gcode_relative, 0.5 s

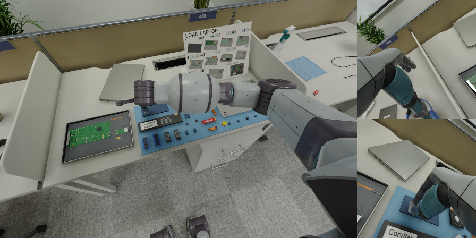R 668 14 821, 0 6 -100, 100 -9 -1, 0, tips 20 44 154, 25 69 155, 9 55 78. L 642 580 1023, 0 0 -100, -100 0 0, 119, tips 21 13 152, 30 -130 154, 6 -130 154. Base. Head -17 58. Camera 181 -20 1430, 51 -15 -85, -29 -96 0

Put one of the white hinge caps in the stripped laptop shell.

T1 G91 G1 X26.2 Y92.8 Z-13.6 A0.8 B0.1 C-3.0 S0.0
